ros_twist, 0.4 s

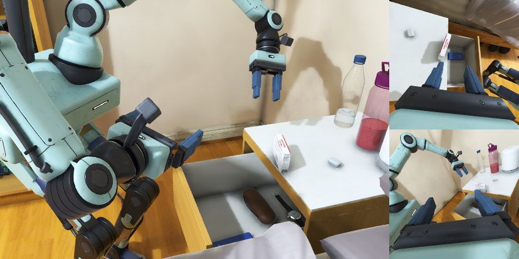R 371 -98 496, -7 99 -13, 97 4 -24, 94. L 411 336 396, 26 -61 -75, -79 -58 20, 50. Camera 660 -524 787, -42 75 -50, 87 49 0

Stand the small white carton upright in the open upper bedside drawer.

right_twist: {linear: {x: 0.000, y: 0.000, z: 0.000}, angular: {x: 0.00, y: 0.00, z: 0.00}}
right_gripper: {position: 0.094}
left_twist: {linear: {x: 0.120, y: -0.094, z: -0.054}, angular: {x: 0.58, y: -0.07, z: -0.25}}
left_gripper: {position: 0.050}
